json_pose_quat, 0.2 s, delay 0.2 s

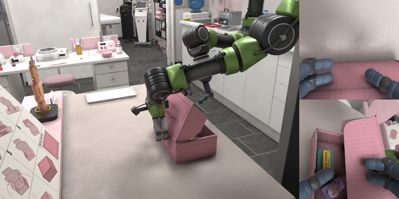R 474 -6 165, 54 53 -65, 77 0 64, 46, tips 0 -32 130, 12 30 130, -12 32 130. L 605 -12 53, -6 -4 -100, -14 -99 5, 46, tips 0 32 129, 12 -31 131, -12 -31 131. Base. Camera 862 741 527, -27 -88 -39, -95 31 -5
{"right": {"position": [0.474, -0.006, 0.165], "rotation": [0.046, 0.575, 0.705, 0.413], "gripper": 0.046, "thumb": [0.000, -0.032, 0.130], "index": [0.012, 0.030, 0.130], "middle": [-0.012, 0.032, 0.130]}, "left": {"position": [0.605, -0.012, 0.053], "rotation": [0.021, 0.997, -0.069, -0.028], "gripper": 0.046, "thumb": [0.000, 0.032, 0.129], "index": [0.012, -0.031, 0.131], "middle": [-0.012, -0.031, 0.131]}, "base": [0.000, 0.000, 0.000]}

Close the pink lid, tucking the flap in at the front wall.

{"right": {"position": [0.478, -0.006, 0.131], "rotation": [0.035, 0.581, 0.705, 0.406], "gripper": 0.045, "thumb": [0.000, -0.032, 0.129], "middle": [-0.012, 0.030, 0.131]}, "left": {"position": [0.606, -0.012, 0.053], "gripper": 0.045, "thumb": [0.000, 0.032, 0.130], "index": [0.012, -0.030, 0.131], "middle": [-0.012, -0.030, 0.131]}}
